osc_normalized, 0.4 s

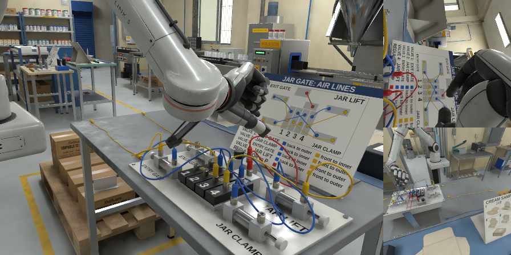R 569 -444 203, 80 -26 -55, 51 77 38, 11, tips 24 44 155, 25 90 157, 9 61 105, -14 57 93, -30 56 85. Base. Camera -2 -849 390, 63 72 -29, 76 -65 2

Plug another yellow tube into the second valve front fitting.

[0.156, 0.576, -0.016, 0.325, 0.095, -0.160, 0.84, 0.000, 0.000, 0.000, 0.000, 0.000, 0.000, 0.000, 0.000, 0.000, 0.000, 0.000, 0.000, 0.000, 0.000, 0.000, 0.000, 0.000, 0.000]
